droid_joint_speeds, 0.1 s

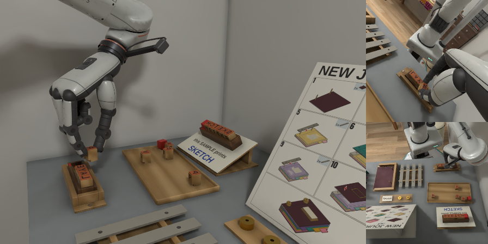R joints -9 26 82 -52 143 133, 506 65 88, -3 -2 -100, -100 0 3, 7, tips 21 45 176, 23 82 178, 10 64 90, -15 60 80, -31 59 73. Torso joints 365. Base. Camera 223 -442 295, 72 64 -27, 66 -75 2

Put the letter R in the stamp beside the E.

[0.10, -0.15, 0.23, 0.82, -0.47, 1.05, 1.00, 0.000, 0.000, 0.000, 0.000, 0.000, 0.000, 0.000, 0.000, 0.000, 0.000, 0.000, 0.000, 0.000, 0.000, 0.000, 0.000, 0.000, 0.000, 0.00]
